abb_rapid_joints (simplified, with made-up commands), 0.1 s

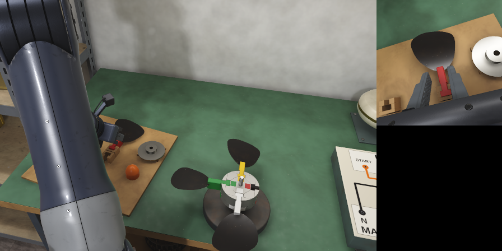R joints -52 39 104 -82 26 -64, 436 328 63, 64 11 -76, 17 -99 0, 30. Torso joints 508. Base. Camera -50 -201 692, 66 38 -65, 51 -86 2
MoveAbsJ [-52.4,39.5,104.4,-82.0,26.5,-64.2], v10, fine, tool0;
g_MoveTo 29.7;
Set_torso [507.6];
Set_base [0.0,0.0,0.0];

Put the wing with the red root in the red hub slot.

MoveAbsJ [-51.6,41.9,103.9,-87.6,25.7,-58.8], v300, fine, tool0;
Set_base [-0.1,0.0,0.0];
